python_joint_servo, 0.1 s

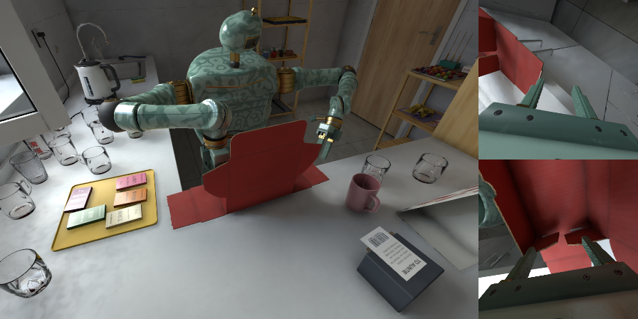R joints 123 43 -93 109 -116 115 -64, 522 -181 889, 0 -1 -100, 100 3 0, 89. L joints 116 87 -104 135 -106 60 -133, 458 264 814, 32 -45 -83, -20 83 -53, 55. Torso joints 142. Base. Camera 1051 -296 1369, -75 26 -61, 33 94 -1
right.servo_j([2.145, 0.742, -1.616, 1.895, -2.032, 2.000, -1.112])
right.gripper.move(0.089)
left.servo_j([2.024, 1.526, -1.813, 2.364, -1.854, 1.052, -2.318])
left.gripper.move(0.055)
torso.move(0.142)
base.move(0.000, 0.000, 0.000)

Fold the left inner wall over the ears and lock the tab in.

right.servo_j([2.124, 0.745, -1.623, 1.894, -2.039, 1.981, -1.107])
right.gripper.move(0.090)
left.servo_j([1.974, 1.500, -1.841, 2.352, -1.899, 0.985, -2.277])
